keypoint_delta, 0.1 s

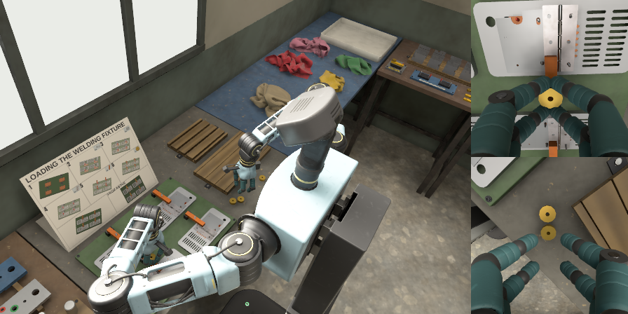R 140 1071 921, 0 100 0, -31 0 95, 23, tips 18 -20 131, 19 20 131, -19 20 131, -19 -20 131. L -161 1089 611, 0 100 0, -61 0 -79, 0, tips 19 8 131, 19 -6 132, -19 -6 132, -19 7 131. Base. Camera 1139, 7 70 71, 99 -10 0

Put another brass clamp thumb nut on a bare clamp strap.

R501514500502501495499501504t500500500i500500500m500500500r500500500 L501500500499499500499499500t500497499i500505498m500506497r500493497 B500500500
